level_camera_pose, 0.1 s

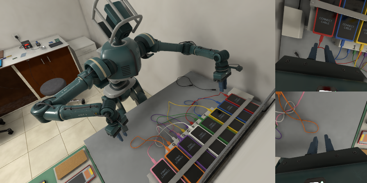R -145 646 379, 14 99 -9, -57 1 -82, 23. L 473 614 654, 21 94 -27, -79 0 -61, 24. Base. Camera 766, -7 66 74, 99 10 0
R464661345514599491443501418023 L618654413521594473421500439024 B500500500

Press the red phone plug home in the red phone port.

L619654414521594473421500439024
